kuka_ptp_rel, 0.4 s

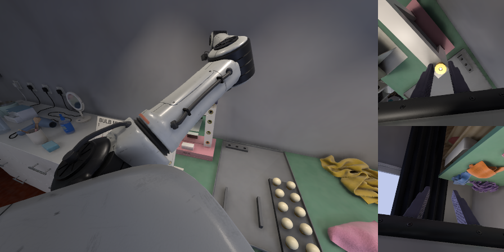R joints 103 56 -114 133 -151 93 -72, 527 -310 234, 78 -38 -50, 44 90 0, 56. L joints 115 12 96 51 64 97 42, 470 584 311, 0 0 -100, 96 27 0, 37. Torso joints 398. Base. Head 65 33. Camera 108 81 567, 35 76 -55, 91 -42 0

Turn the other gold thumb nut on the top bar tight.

L: PTP_REL {A1 -2.28, A2 -0.37, A3 -4.31, A4 0.45, A5 4.64, A6 1.90, A7 45.18}
